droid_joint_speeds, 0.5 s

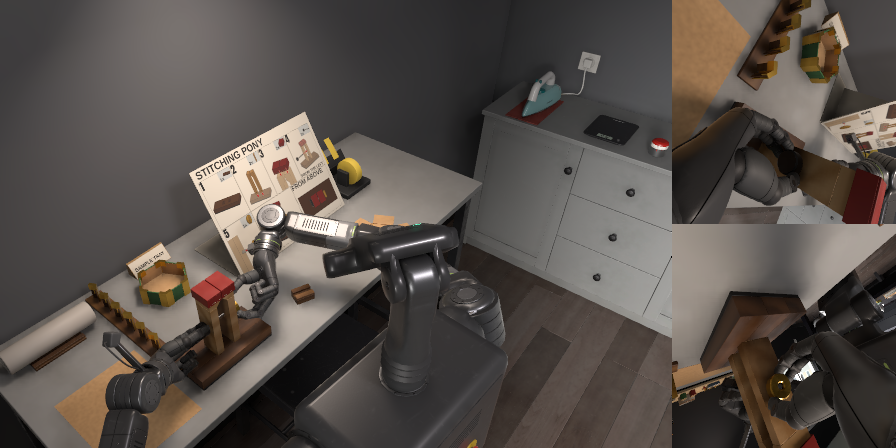R joints 69 31 -68 62 137 -96 145, 480 -59 105, -7 100 0, -77 -5 -63, 26, tips 14 26 124, 24 67 125, 6 66 125, -10 42 56, -22 42 51. L joints 37 42 -41 113 72 -48 117, 472 40 105, 6 -100 0, -64 -4 77, 26, tips 14 -26 124, 24 -67 125, 6 -67 125, -10 -42 56, -22 -42 51. Torso joints 357. Base. Camera -267 414 1000, 54 -57 -61, -73 -69 0

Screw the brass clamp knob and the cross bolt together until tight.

[0.00, 0.00, 0.00, -0.01, 0.00, 0.00, 0.00, 0.89, -0.002, -0.003, 0.001, 0.000, 0.000, 0.000, 0.000, 0.002, 0.000, 0.000, 0.000, 0.000, 0.000, 0.000, 0.000, 0.01, 0.00, 0.00, -0.01, 0.01, 0.00, -0.01, 0.89, 0.001, 0.004, 0.002, 0.000, -0.003, 0.001, 0.000, -0.002, 0.001, 0.000, 0.000, 0.000, 0.001, 0.000, 0.000, 0.000, 0.000, 0.000, 0.000]
